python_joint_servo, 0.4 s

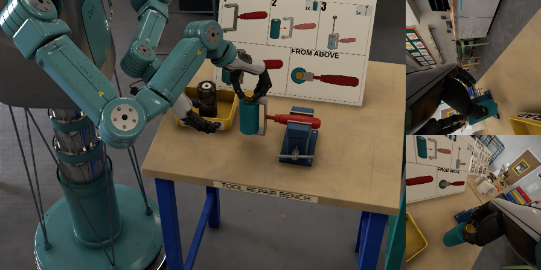R joints 51 37 -54 110 32 -82 48, 510 -157 169, 1 0 -100, 99 13 1, 23, tips 15 27 125, 25 66 125, 6 64 125. L joints 50 -13 -91 84 -10 -75 12, 406 -191 120, 72 24 -65, -31 95 0, 66, tips 15 -6 124, 21 -87 126, 4 -88 126. Torso joints 398. Base. Camera 494 -1429 1245, -6 72 -69, 100 4 -5
right.servo_j([0.887, 0.642, -0.937, 1.922, 0.556, -1.426, 0.841])
right.gripper.move(0.023)
right.move_thumb(0.015, 0.027, 0.125)
right.move_index(0.025, 0.066, 0.125)
right.move_middle(0.006, 0.064, 0.125)
left.servo_j([0.865, -0.227, -1.588, 1.465, -0.172, -1.302, 0.218])
left.gripper.move(0.066)
left.move_thumb(0.015, -0.006, 0.124)
left.move_index(0.021, -0.087, 0.126)
left.move_middle(0.004, -0.088, 0.126)
torso.move(0.398)
base.move(0.000, 0.000, 0.000)

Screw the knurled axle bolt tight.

right.servo_j([1.016, 0.735, -0.984, 1.659, 1.304, -1.111, -0.289])
right.gripper.move(0.034)
right.move_thumb(0.015, 0.022, 0.124)
right.move_index(0.025, 0.071, 0.125)
right.move_middle(0.006, 0.071, 0.125)
left.servo_j([0.864, -0.228, -1.589, 1.463, -0.173, -1.300, 0.219])
left.move_thumb(0.015, -0.006, 0.125)
left.move_index(0.021, -0.088, 0.126)
torso.move(0.399)
